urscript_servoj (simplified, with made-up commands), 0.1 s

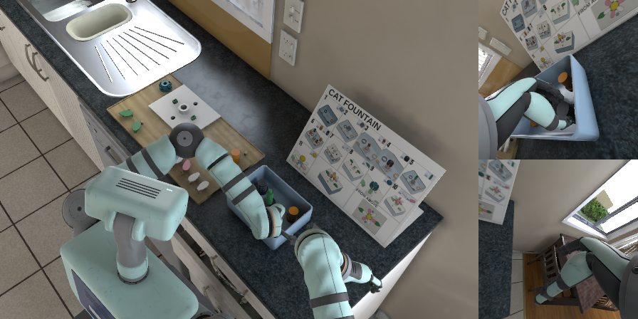R joints 153 105 -104 129 -145 144 -143, 365 -363 284, 0 0 -100, 64 -77 0, 81, tips 13 -10 103, 18 89 104, 3 90 105. L joints 122 17 -97 93 112 -104 160, 466 -79 58, 0 1 -100, -90 -43 -1, 33, tips 12 -16 104, 20 -62 105, 6 -63 106. Torso joints 212. Base. Camera -83 -455 1269, 43 41 -80, 69 -72 0
right: servoj([2.6714, 1.8328, -1.8220, 2.2534, -2.5353, 2.5081, -2.5043])
right: rq_move(0)
right: set_thumb([0.013, -0.010, 0.103])
right: set_index([0.018, 0.089, 0.104])
right: set_middle([0.003, 0.090, 0.105])
left: servoj([2.1217, 0.2957, -1.6926, 1.6225, 1.9532, -1.8194, 2.7853])
left: rq_move(150)
left: set_thumb([0.012, -0.016, 0.104])
left: set_index([0.020, -0.062, 0.105])
left: set_middle([0.006, -0.063, 0.106])
set_torso([0.212])
set_base([0.000, 0.000, 0.0000])

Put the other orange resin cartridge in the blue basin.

right: servoj([2.6720, 1.8330, -1.8219, 2.2540, -2.5356, 2.5092, -2.5047])
left: servoj([2.1610, 0.3205, -1.6748, 1.6274, 1.9990, -1.8353, 2.7666])
left: rq_move(148)
left: set_thumb([0.012, -0.017, 0.105])
left: set_index([0.020, -0.061, 0.105])
left: set_middle([0.006, -0.062, 0.106])
set_base([0.000, 0.000, 0.0001])
